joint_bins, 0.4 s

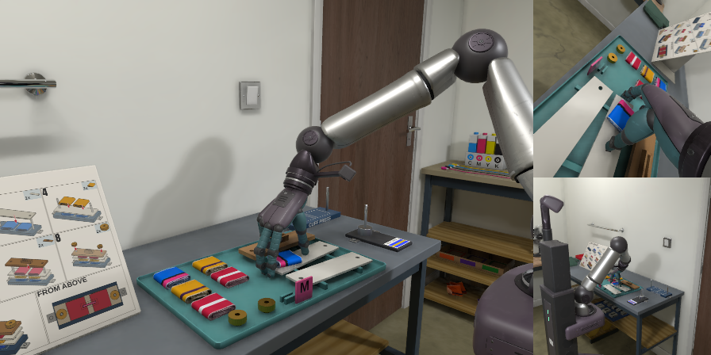R joints 21 37 52 99 1 43 -69, 472 222 26, 0 -9 -100, 1 100 -9, 92, tips 14 -7 124, 23 100 126, 6 100 125, -10 40 66, -21 39 59. Torso joints 407. Base. Camera -50 785 355, 70 -68 -21, -70 -72 0

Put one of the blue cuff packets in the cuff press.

125 126 125 127 128 126 135 213 128 135 127 128 122 128 128 121 128 128 128 128 128 128 128 128 128 128 128
